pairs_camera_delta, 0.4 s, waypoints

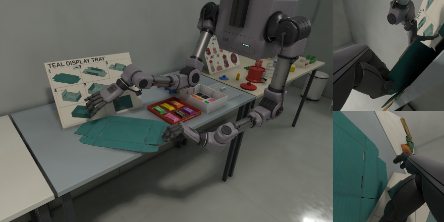R -291 -2 1113, -43 69 57, -61 24 -75, 96, tips 15 -38 107, 29 132 105, 5 133 105, -19 133 102, -45 125 82. L -4 112 1000, -92 38 5, 38 88 28, 0, tips 15 -40 124, 21 -52 126, 5 -51 123, -11 -48 121, -28 -49 110. Base. Camera 1378, 6 -87 -49

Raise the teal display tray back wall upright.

R: position x=+26 y=-2 z=+31 rotation rx=+5.2 ry=+7.5 rz=-4.6 thumb thumb_x=+0 thumb_y=+0 thumb_z=+0 index index_x=-1 index_y=+0 index_z=+1 ring ring_x=+0 ring_y=+0 ring_z=+0 little little_x=+0 little_y=+0 little_z=+0 | L: position x=+0 y=+0 z=+0 rotation rx=-0.1 ry=-0.2 rz=-0.1 grip=+1 thumb thumb_x=+4 thumb_y=-34 thumb_z=-17 index index_x=-2 index_y=+26 index_z=-13 middle middle_x=+0 middle_y=+6 middle_z=-3 ring ring_x=+0 ring_y=+4 ring_z=-2 little little_x=+0 little_y=+0 little_z=+0 | base forward=+0 left=+0 turn_left=+0.0
